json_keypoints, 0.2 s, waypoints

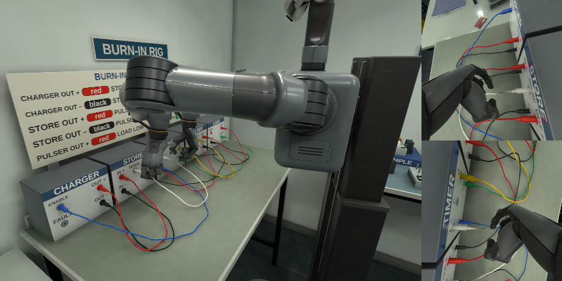R 512 -71 123, 47 53 -70, -50 -50 -71, 13, tips 17 26 107, 26 67 109, 6 44 75, -13 40 67. L 548 61 122, 23 -45 -87, 15 -86 48, 13, tips 17 -26 107, 26 -66 108, 6 -44 74, -13 -40 66. Base. Camera 130 707 495, 27 -90 -33, -96 -29 0
{"right": {"points": [455.8, -135.0, 207.3, 520.3, -62.7, 134.6, 504.1, -79.0, 111.4], "thumb": [17.2, 26.1, 107.0], "index": [25.8, 67.1, 108.6], "middle": [5.6, 43.7, 74.6], "ring": [-13.1, 40.3, 66.5]}, "left": {"points": [520.9, 114.7, 225.5, 550.5, 47.0, 129.6, 545.7, 75.2, 113.8], "thumb": [16.7, -26.1, 107.4], "index": [25.8, -66.5, 108.5], "middle": [5.6, -44.1, 74.5], "ring": [-13.1, -40.2, 66.2]}, "base": [0.0, 0.0, 0.000]}

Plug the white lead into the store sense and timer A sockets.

{"right": {"points": [455.9, -135.2, 207.3, 520.4, -62.7, 134.8, 503.9, -79.2, 111.2], "thumb": [17.4, 26.1, 107.0], "index": [26.2, 67.0, 108.4], "middle": [5.6, 43.9, 74.3], "ring": [-13.2, 40.0, 66.3]}, "left": {"points": [521.6, 114.9, 225.9, 550.8, 47.3, 129.7, 546.0, 75.5, 114.0], "thumb": [16.8, -26.1, 107.4], "index": [25.8, -66.4, 108.5], "middle": [5.6, -44.1, 74.6], "ring": [-13.4, -40.0, 65.5]}}
